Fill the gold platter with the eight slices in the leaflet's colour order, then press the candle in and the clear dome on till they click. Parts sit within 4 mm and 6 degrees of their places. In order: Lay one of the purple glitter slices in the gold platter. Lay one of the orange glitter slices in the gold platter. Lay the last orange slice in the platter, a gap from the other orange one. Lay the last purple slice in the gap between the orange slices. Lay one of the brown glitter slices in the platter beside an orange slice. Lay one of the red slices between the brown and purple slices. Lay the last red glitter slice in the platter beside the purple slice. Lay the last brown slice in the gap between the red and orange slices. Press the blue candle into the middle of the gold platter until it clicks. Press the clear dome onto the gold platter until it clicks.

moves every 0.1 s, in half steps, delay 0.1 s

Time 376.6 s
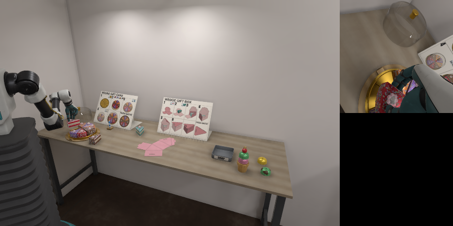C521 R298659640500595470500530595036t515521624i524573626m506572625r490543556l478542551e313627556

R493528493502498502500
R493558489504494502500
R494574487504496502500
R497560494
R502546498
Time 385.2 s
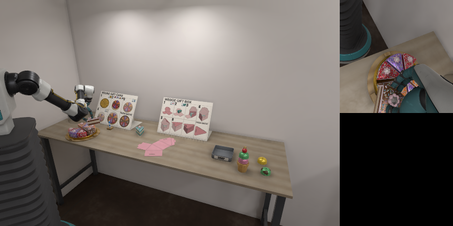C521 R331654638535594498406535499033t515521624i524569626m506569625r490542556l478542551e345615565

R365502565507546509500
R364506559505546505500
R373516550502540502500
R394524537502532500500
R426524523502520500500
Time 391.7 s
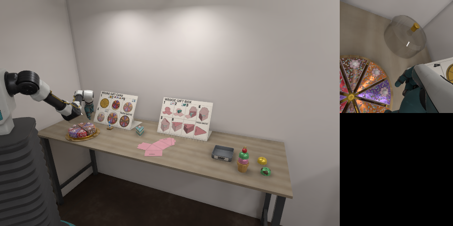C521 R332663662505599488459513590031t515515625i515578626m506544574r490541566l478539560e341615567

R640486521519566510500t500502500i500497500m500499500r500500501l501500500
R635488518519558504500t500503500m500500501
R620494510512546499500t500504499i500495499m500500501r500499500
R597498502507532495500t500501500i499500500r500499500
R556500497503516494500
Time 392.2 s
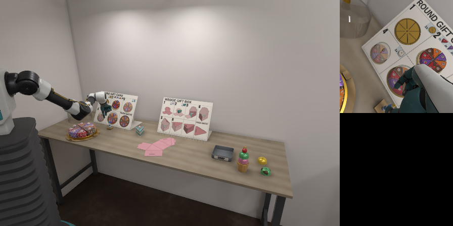C521 R361661667498600499500501600023t515520624i515573625m506544574r490540566l479539560e354611563

Ri500503500
Rt500499500i500501500
Rr500501500
hold
hold
R500524498t500505500i500495500
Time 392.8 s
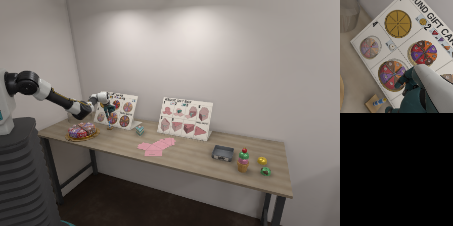C521 R366662667500600500505500600026t515518624i515576625m506544574r490540566l479539560e356610562

R498550498
R496560498t500505500i500494500
R496546500500500500500t500504500i500495500
R498534498t500504499i500495499l500500499
R500524496t500502500i500498500l500501500
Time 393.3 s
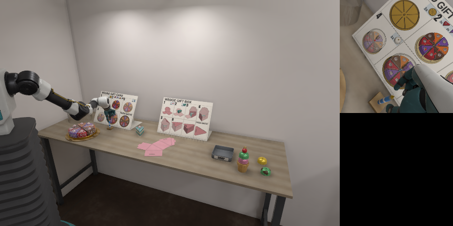C521 R366673667500600500504500600017t515524624i515569626m506543574r490540566l479539560e350612565

R500510496t501506499i501493499m500500499r500500499l500501499
Rt500499500i500501500m500500501r500499500l500500501
Rt500499500i500501500m500500501l500499500
hold
hold
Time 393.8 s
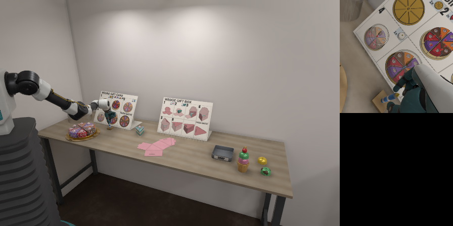C521 R366675667500600500504500600013t515527624i516566625m506543575r490540566l479539560e350612565

Rt500504500i500496500r500501500
R500498498l500501500
Rt500504500i500496500
Rt500503500i500496500
Rt500503500i500496500
Rt500503500i500495500
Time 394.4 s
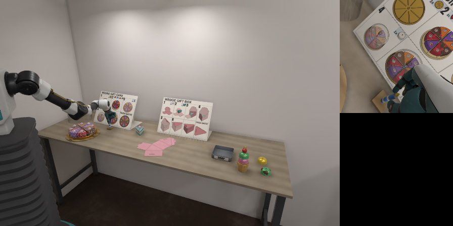C521 R366676667500600500505500600006t515531624i516561625m506544575r490541566l478539559e349612566

R498494496t499503500i500495500
R498490496t499503500i500495500
R498482496t500504500i501495500
R498470496t501503499i501497499m500500499
R494454497t501507498i501493497m500500497r500500497l501500498
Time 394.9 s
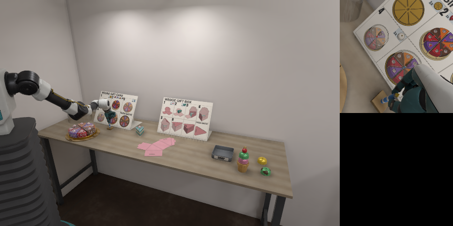C521 R366674667500600500505500600001t515534625i516557626m506544575r490541566l478539560e351612565

R484436498t501508497i501492496
R456418499500498498500t501509497i501491497m500500497r500500497l501500497
R425412493502496498500t501510497i502491497m500500497r500500497
R393422481503494494500i502490497m500500497r500500497l501500498
R377440465505496491500m500500497r500500497l500500498
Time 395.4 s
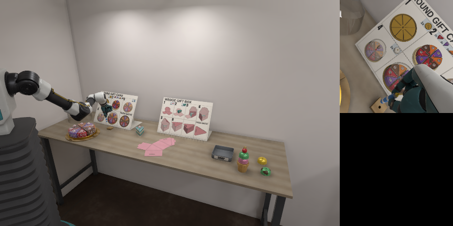C521 R356658667502600501503499600000t515535624i516556625m506544570r490540562l479539556e353614561

R369462449502498496500m500500497r500500497l500500498
R373478437500498502500
R382500428499496506500m500500497r500501497l500501498
R392518424499494506500
R413534432495496507500m500500497l500501498
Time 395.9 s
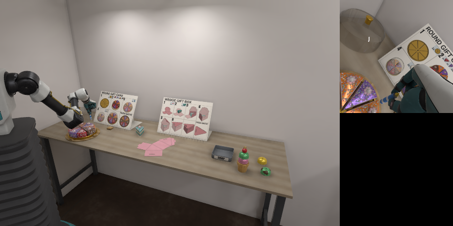C521 R327652653503600503500497600000t515535624i517556626m506544566r490541558l479540553e342626550

R435536447495496505500
R464526470m500501498r499501499l500501499
hold
hold
R500498498498500502500
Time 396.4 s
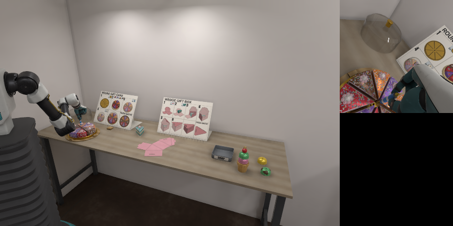C521 R316658644500600501498499600000t515535624i517556626m506545563r490542556l478541551e336630545

hold
R498496498
hold
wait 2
R498498500
hold
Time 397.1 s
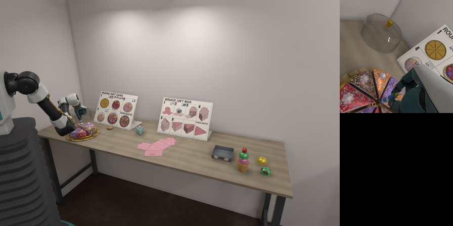C521 R316658644499600500498500600000t515535624i517556626m506545563r490542556l478542551e336630545

hold
hold
R500520498506500497500
R500542498510500497500t502510497r500501499
R502554496508500499500
R500542498
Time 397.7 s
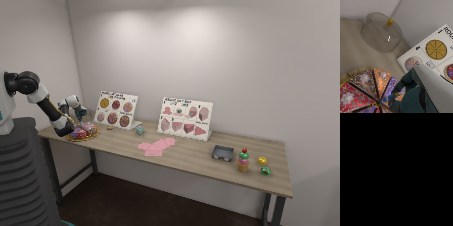C521 R316664645501600504498496600000t516535624i517556626m506545563r490542556l478542551e335632542

R500534498
R498526498
R498518498
R498514498
hold
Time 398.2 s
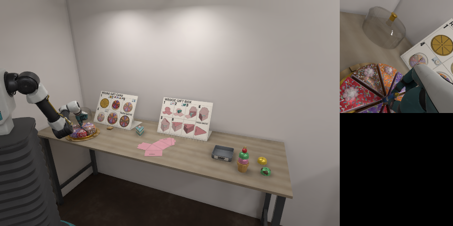C521 R316671645500600504498496600000t516535624i517556626m506545563r490543556l478542551e334632540

R500502498
hold
hold
R498496500
R498498500
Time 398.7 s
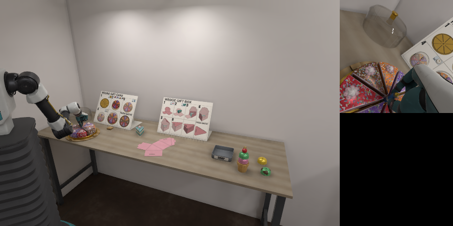C521 R316673645500600504498496600000t516535624i517556626m506545563r490543556l478542551e334633540

R498502500
R498508498
R498510498
R498508498
R498506498
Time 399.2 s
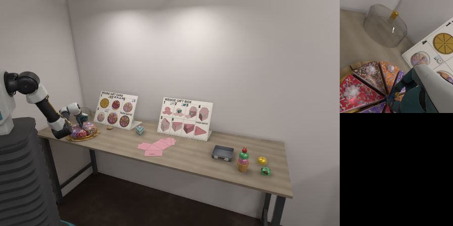C521 R316674645500600505498495600000t516535624i517555625m506545563r490543556l478542551e333633540

R498506498
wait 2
R498500498498502500500
R498494500
R498490500
R498488500498500500500
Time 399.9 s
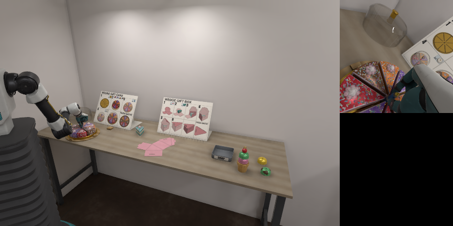C521 R316674645500600504499496600000t516535624i517555626m506545563r490543556l478542551e333633540

hold
hold
hold
R498498498502498500500
R498500496
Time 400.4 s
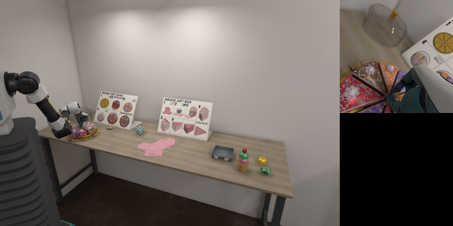C521 R316673645500600504499496600000t516535624i517556626m506545563r490543556l478542551e333632541

R500502496
R498498498502500500500
hold
hold
R498494498t502507498i501493497
Rt501502499i500498499
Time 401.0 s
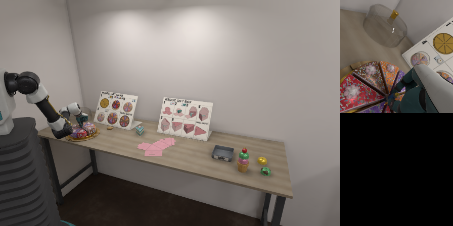C521 R316674645500600505498495600001t516535624i517556625m506545563r490543556l478542551e333633540

Rt500499500i500501500
R498490500t500497500i500503500
R498466500t500496500i500505500
R498438504t500483500i499518500m500498503r500500503l500499502
R497412527502500498500m500497505r500499504l501498505
R497402557504500498500t500491500i499512500m500499507r500498507l500499504
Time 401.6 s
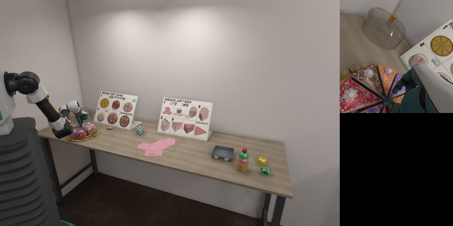C521 R316666646500600505498495600018t516523624i516568626m506544565r490542557l478541552e334631543

R493424595500500500500m500500506r500499504
R491456622494500501500m500501506r500501503l500500502
R489480628490500499500r500500502
R490484618492498499500r500500502
R491486592496496498500r500500502l500500502
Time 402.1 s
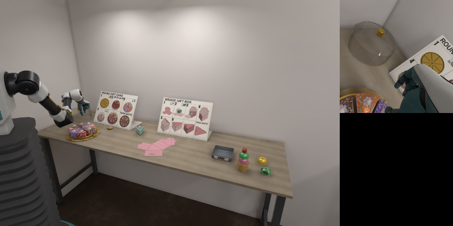C521 R314654671500600501498499600026t516518624i515575626m506543574r490541564l478540557e322617570

R494484565500496500500r500500502
R496490535
R499494510r500499501l501500501
hold
Rl501499501
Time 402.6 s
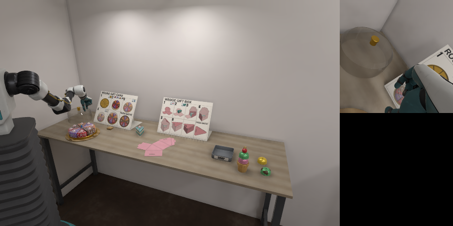C521 R313652683500600500496500600026t516518624i515575626m506543574r490541566l478540559e317609578

hold
hold
hold
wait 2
B502498503
R500496496 B508489512
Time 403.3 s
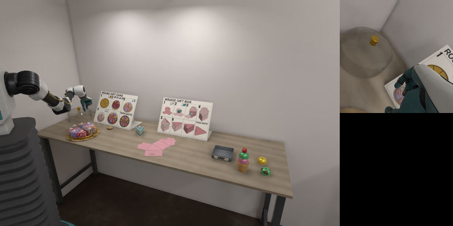C521 R313652683500600500496500600026t516518624i515575626m506543574r490540566l479539560e317609579

B517478525
B527466539
B534458548
B538454553
B538454553
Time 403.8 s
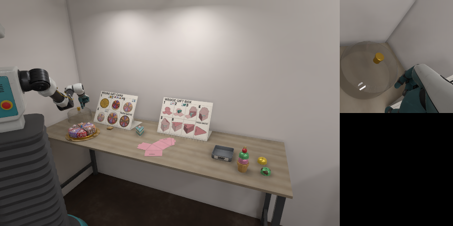C521 R298652706500600500482500598026t516518624i515575626m506543574r490540566l479539560e315609603

B534460547
B527467538
B517479525
hold
hold
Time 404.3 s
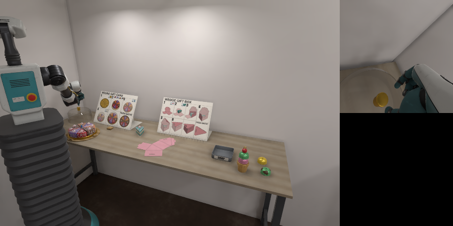C521 R281653724500600500471500596026t516518624i515575626m506543574r490540566l479539560e311610623

hold
hold
hold
hold
hold
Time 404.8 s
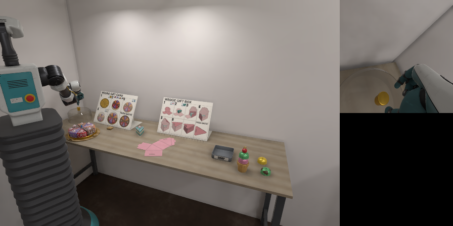C521 R281652723500600500471500596026t516518624i515575626m506543574r490540566l479539560e311609623

hold
hold
hold
hold
R493520495
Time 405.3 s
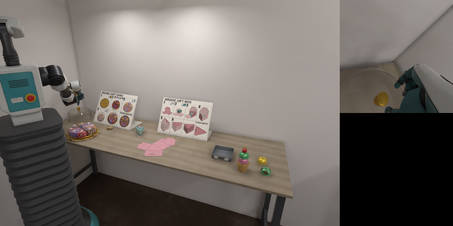C521 R281652723500600500471500596026t516518624i515575626m506543574r490540566l479539560e311609623

R489544493500498500500
R489554491
R495542495
R500528496500500500500
R502520496
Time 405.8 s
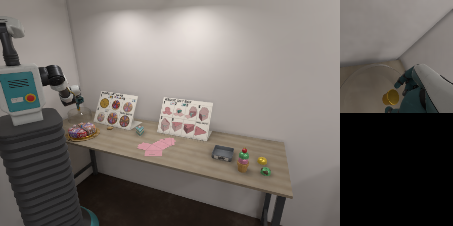C521 R280663722500600500470500595026t516518624i515575626m506543574r490540566l479539560e309609622

R500510496
hold
hold
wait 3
R500494498
hold
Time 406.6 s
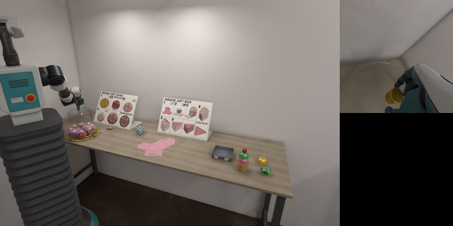C521 R280664722500600500470500595026t516518624i515575626m506543574r490540566l479539560e309609622

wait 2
Rt499506500i499494500
Rt500512500i500488500
Ri500487500
Rt500510500i500493500
Rt500500499i500497499
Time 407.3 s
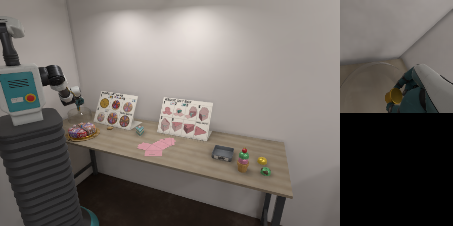C521 R280664723500600500470500595012t515527625i515565626m506543574r490540566l479539560e309609622

Rt500506498i501491497m500500499r500500499l500500499
Rt501512496i502485495m500500497r500500497l500500497
R500492498t502517495i503483494l501500497
R500482496i503484495m500500497r500500497
R500470496i503484495m500500497r500500497l501501497
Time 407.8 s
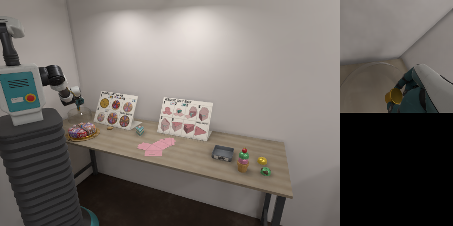C521 R280663723500600500470500595010t515528624i516563625m507544571r490540563l479539557e309609622

R501456492t501516496m500500497
R504444485500504500500m500500497r500500497l500500498
R510434465500508498500m500500497r500500497l500500498
R513428442500512498500
R520428417498518500500m500500497r500501497l500501498
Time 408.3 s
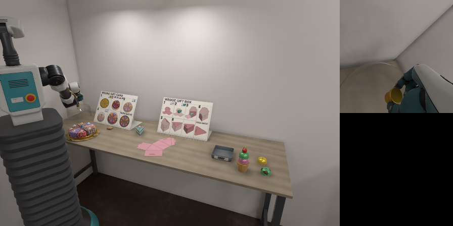C521 R281651717501600500474500597010t515528624i516564625m507544566r490540559l479540553e313615618

R529426404496522502500
R542432394496524500500
R553440391496524498500m500501498r500501499l500501499
R559446388496522497500
R563448388498522496500
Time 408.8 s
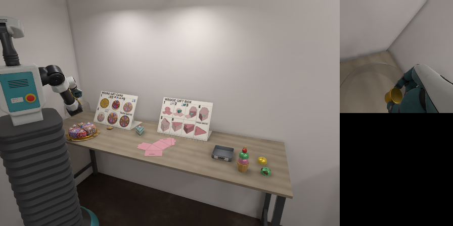C521 R292636692500600499493501600011t515529624i516564625m507545563r490541557l478541551e327625606

R562454384502522496500r499501499
R562460380503522496500
R560466378505522495500
R558472376508522497500
R554496379506524497500
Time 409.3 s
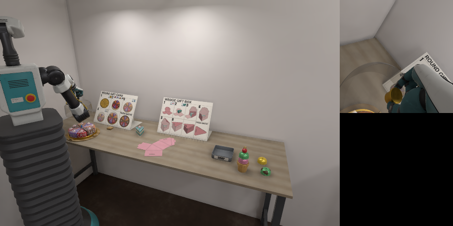C521 R307627664503600504512496599011t515529624i516564625m507545563r490542556l478541551e342631592

R549522385500528500500
R539546407494534503500
R526554434493538507500
R514542462493530505500
R504520485
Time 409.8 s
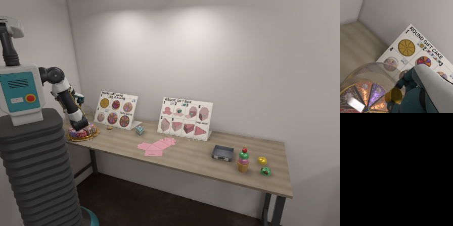C521 R316636644500600501537499593011t515529624i516564625m507545563r490542556l478541551e345636570

Rt503516495r500501500
hold
hold
hold
hold
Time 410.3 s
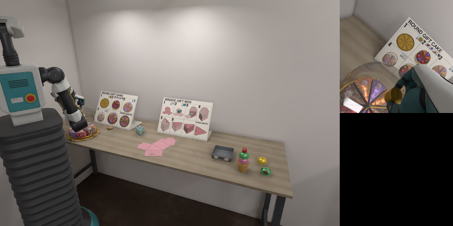C521 R316637644500600500538500592011t517529624i516564625m507545563r490543556l478541551e345636569

R494498499
hold
R494498501
R496498500
Rt501515496
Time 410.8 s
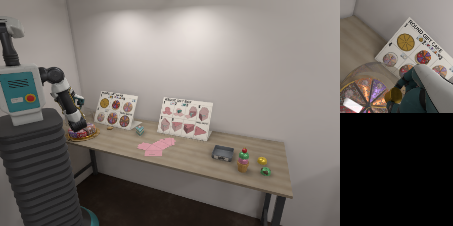C521 R316637644500600500538500592011t517529624i516564625m507545563r490543556l478541551e344636569

hold
R498506498
R496536498502500498500
R496564498503502496500
R496576498
R498570498502500498500
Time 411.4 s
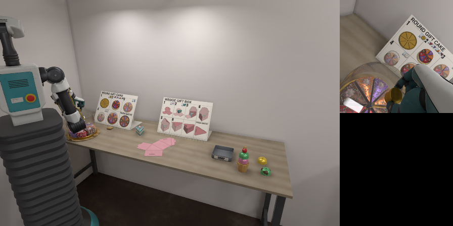C521 R315644644502600501539499592011t517529624i516564625m507545563r490543556l478541551e343636564

R498556498
R498546500
R498534500
R498526500
R498518498
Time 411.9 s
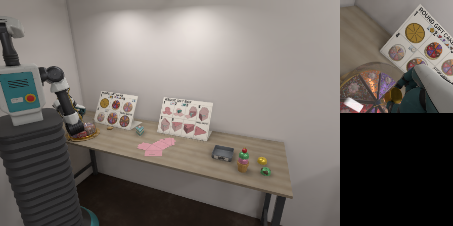C521 R316658644502600501539498592011t517529624i516564625m507545563r490543556l478541551e345636556

R498514498
hold
hold
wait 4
R498496502
hold
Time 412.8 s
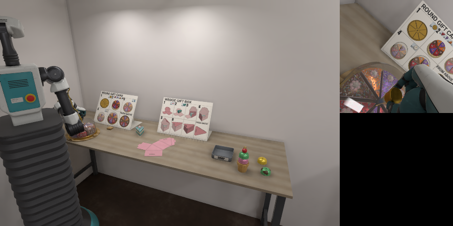C521 R316661644502600502539498592011t517529624i516564625m507545563r490543556l478541551e345636555

hold
hold
R498506498t500515495i502483494
R498512498
R498516498
